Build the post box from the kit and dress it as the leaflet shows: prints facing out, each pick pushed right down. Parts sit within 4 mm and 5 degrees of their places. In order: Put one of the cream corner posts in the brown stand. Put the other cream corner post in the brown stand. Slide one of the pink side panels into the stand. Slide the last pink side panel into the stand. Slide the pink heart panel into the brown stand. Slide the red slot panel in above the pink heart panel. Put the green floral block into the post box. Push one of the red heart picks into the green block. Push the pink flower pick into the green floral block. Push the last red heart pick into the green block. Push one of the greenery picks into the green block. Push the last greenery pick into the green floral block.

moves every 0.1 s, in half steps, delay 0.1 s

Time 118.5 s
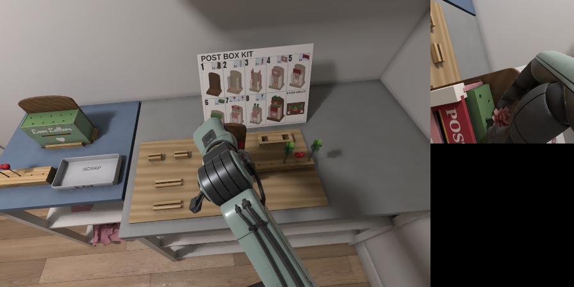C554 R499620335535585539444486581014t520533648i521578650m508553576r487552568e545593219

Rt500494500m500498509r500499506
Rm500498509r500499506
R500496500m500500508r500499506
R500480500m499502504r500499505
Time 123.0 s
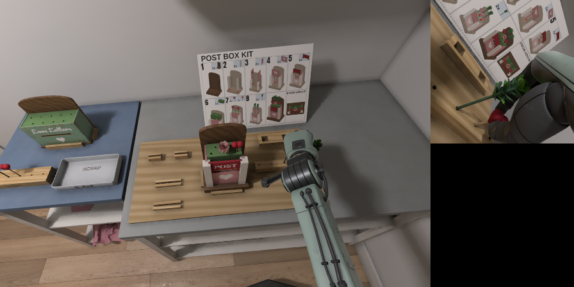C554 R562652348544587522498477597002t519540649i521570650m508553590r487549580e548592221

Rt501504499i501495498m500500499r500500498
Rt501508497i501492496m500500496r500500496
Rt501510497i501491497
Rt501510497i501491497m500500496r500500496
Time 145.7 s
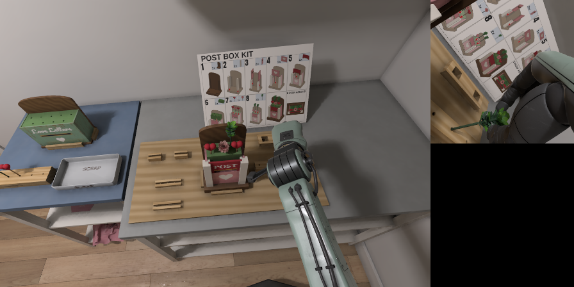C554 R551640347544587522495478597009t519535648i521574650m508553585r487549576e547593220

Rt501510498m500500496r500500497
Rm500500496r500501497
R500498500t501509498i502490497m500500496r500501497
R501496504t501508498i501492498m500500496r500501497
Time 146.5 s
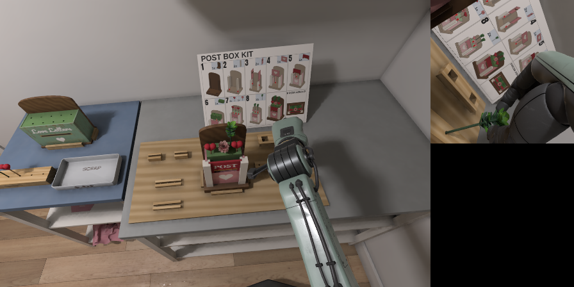C554 R551636348544587522495478597011t519534649i521574650m508554577r487550569e547592221

R489442483t501504499i500496499m500499503r500500502
R476438465t501505499m500499503r500499503
R463436450i501495499
R453436443
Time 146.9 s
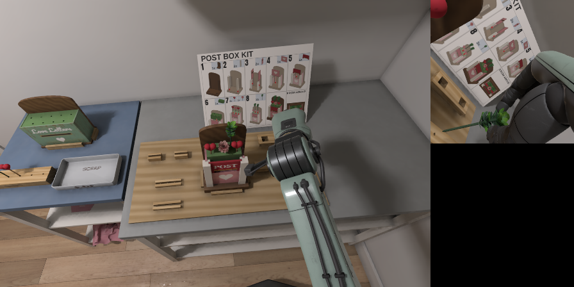C554 R547623342544587522495478597011t519534649i521575650m508553580r487550571e547593218

R446436441
R441436445m500500501
R438436450
R431436461
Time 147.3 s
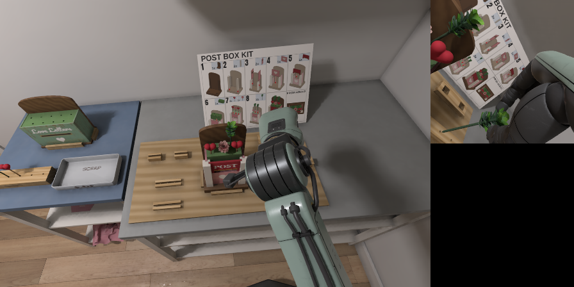C554 R535609330544587523495477597010t519534649i521575651m508553580r487550572e548593213

R426436473
R423436489
R420436504
R417440522
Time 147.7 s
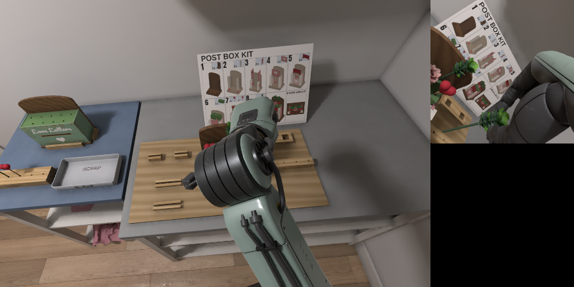C554 R519594325544587523495477597010t519534649i521575651m508553581r487550572e544592220

R419446536
R423454548
R428464554
R438480551
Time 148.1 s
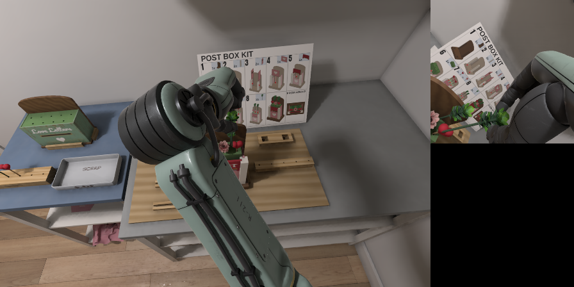C554 R502583333544587522495478597010t519534649i521575651m508553581r487550572e529589236

R454494541
R474512525
R491522510
R498518501
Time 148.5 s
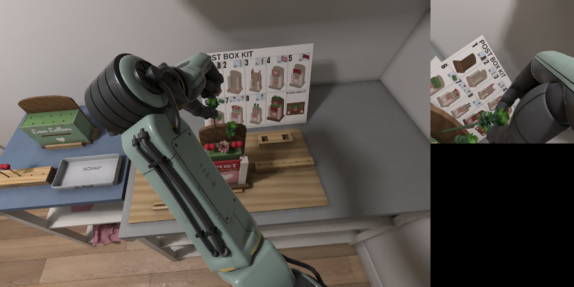C554 R493584341545587521496478598010t519534649i521575651m508553581r487550572e521584244

hold
hold
hold
R496510495
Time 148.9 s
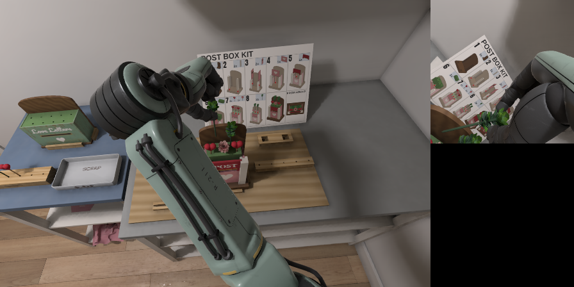C554 R493585341544587522495478597010t519534649i521575651m508553581r487550572e522585244

R493520488
R494530489
R499534496
R502534499
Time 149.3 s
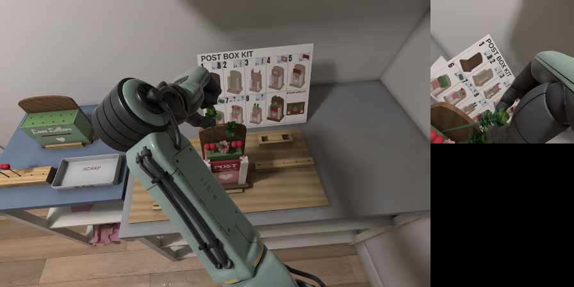C554 R492590339544587522495478597010t519534649i521575651m508553581r487550572e523586241

R501528502
R503518503
R503510503
R504508505
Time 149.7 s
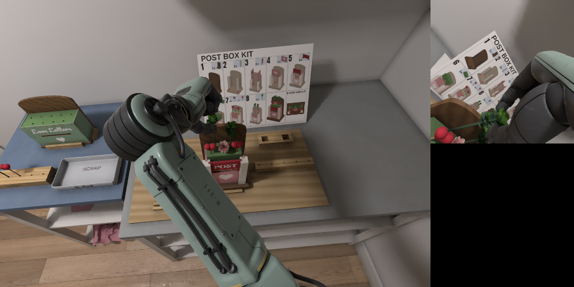C554 R492595339544587522495478597010t519534649i521575651m508553581r487550572e525587240

R505508503
R504508502
R500506500
R500504500
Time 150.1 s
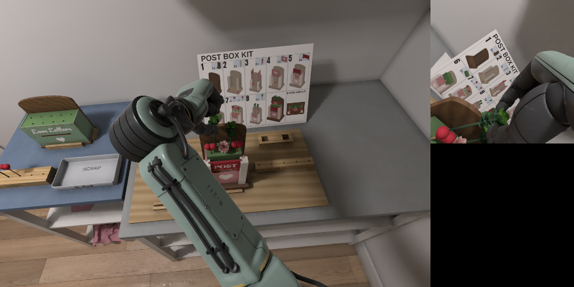C554 R493597340544587522495478597010t519534649i521575651m508553581r487550572e525587239

hold
hold
hold
R500508503t502507499i501493498m500500499
R499520506i501492498m500501498r500501499
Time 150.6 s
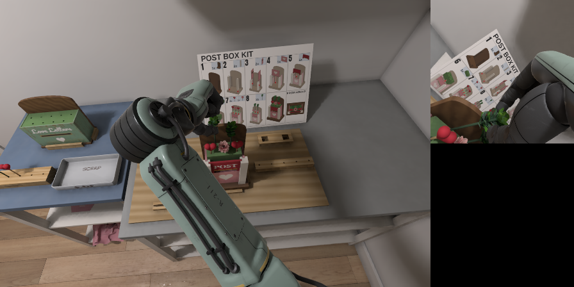C554 R493597340544587522495478597010t519534649i521575651m508553581r487550572e526587239

R501528504t502508499m500501497r500501498
R501530502
R500526500
R500518500m500500499r500501499
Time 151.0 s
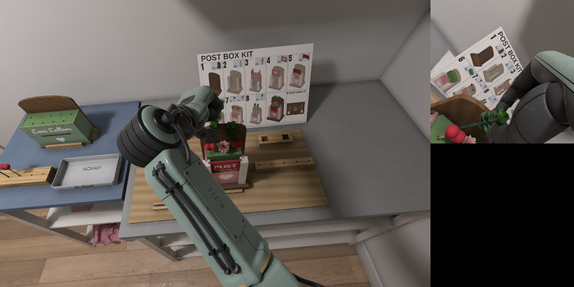C554 R493603341544587522495478597010t520534649i521574651m508554578r487551570e527587238

R500510500
R500506500
hold
hold
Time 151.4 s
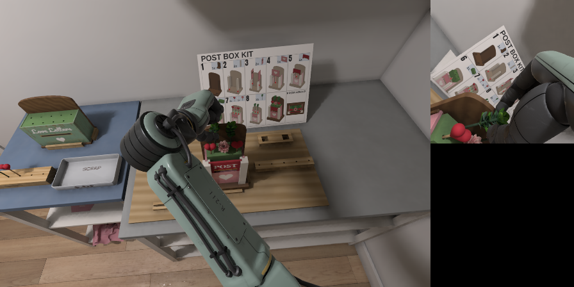C554 R493605341544587522495478597010t519535649i521575651m509554577r487552569e527588238

R500504500t501504499i500496499
R500502500t501500500i501500500
Rt500499500i500501500
R500500500
Rt500499500i499500500
Rt501498500i500501500
Rt501494500i500505500m500500501r500500501
Rt501491500i499510499m500498504r500498505
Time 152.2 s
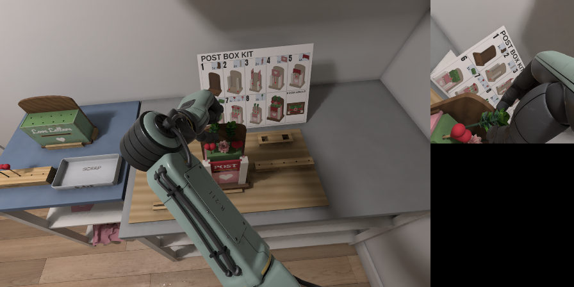C554 R493605341544587522495478597014t519533649i521577651m509554577r487552569e527588238

Rt500491500i498510499m500497506r500497507
Rt500496499i499506499m499499509r500497508
Rt500500499i500501500m499501508
R500498500t500502500r500500504
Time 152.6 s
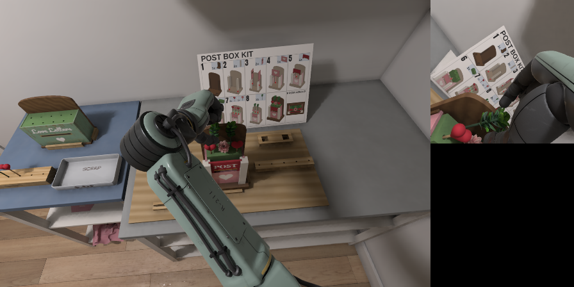C554 R493605341544587522495478597026t519524649i519587650m508551583r487549576e527588238

R500482500i500499500
R502464499t500498501i500502500m500500502
R499446493t500494500i500506500
R496434483t500491500i500509500
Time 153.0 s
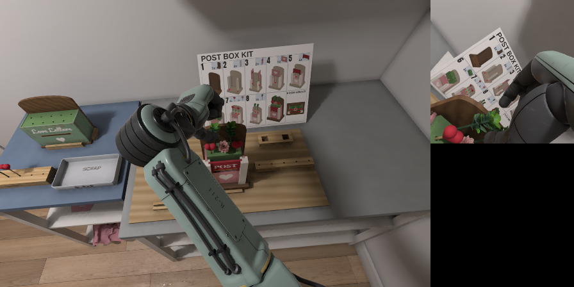C554 R493600341544587522495478597026t519525649i520588650m508552589r487549580e526587238

R489440452
R483454423
R481468412
R482478416
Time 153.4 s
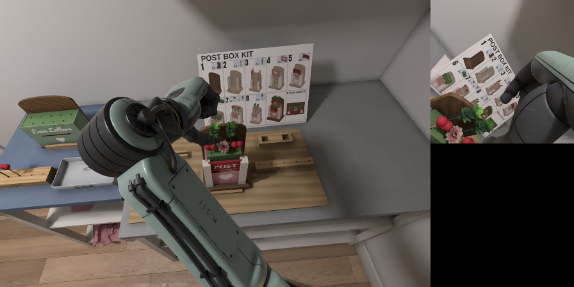C554 R490587329543587523495477597038t519517649i520596650m508552590r487549580e524587237

R485486435
R490490456
R495496478
hold
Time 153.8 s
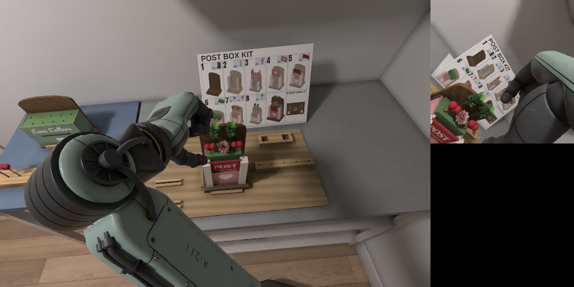C554 R487584316544587523495477597038t519517649i520596650m508552590r487549580e525588231

hold
R500500500500500500500
hold
hold
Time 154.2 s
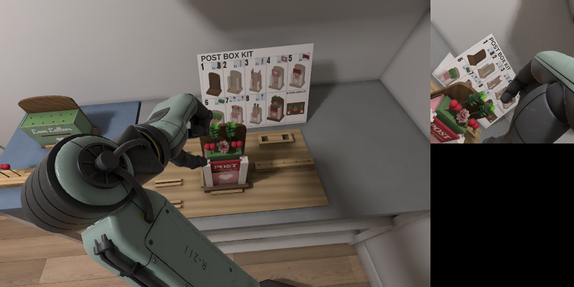C554 R487584315544587522495478597038t519517649i520596650m508552590r487549580e524588231

hold
hold
hold
hold
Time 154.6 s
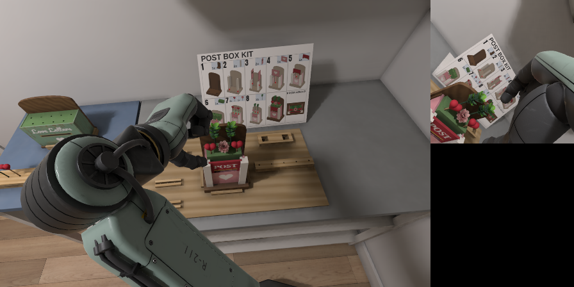C554 R487584315544587522495478597038t519517649i520596650m508552590r487549580e525588231

done
